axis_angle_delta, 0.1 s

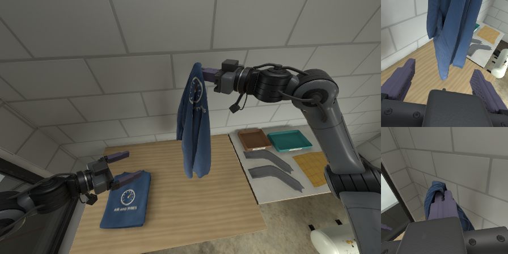R 643 -102 838, 69 72 -13, 72 -69 2, 3. L 489 176 583, 49 -78 -39, -84 -54 0, 94. Base. Head -8 48. Camera 238 -11 1037, 66 -9 -74, -14 -99 0

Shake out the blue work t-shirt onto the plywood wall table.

right position: -1.1 0.3 0.1; rotation: -0.02 0.08 1.00 7.6; gripper: 0.0
left position: 0.0 0.2 0.4; rotation: -0.18 -0.32 -0.93 1.6
head: -0.1 0.1
